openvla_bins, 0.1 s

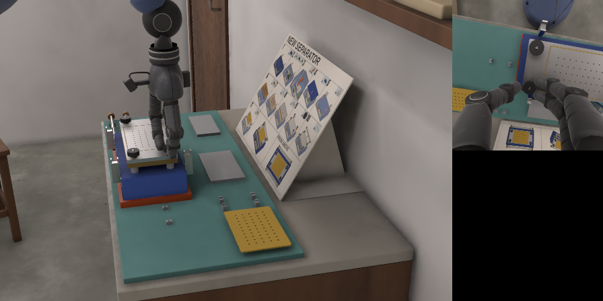R -119 -14 1309, 2 91 41, -32 -38 87, 24, tips 0 -24 177, 15 23 178, -15 23 178. Base. Camera 650, -2 -91 -41

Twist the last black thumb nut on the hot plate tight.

128 128 128 128 128 128 26 128 129 128 128 127 128 128 127 128 128 128 128
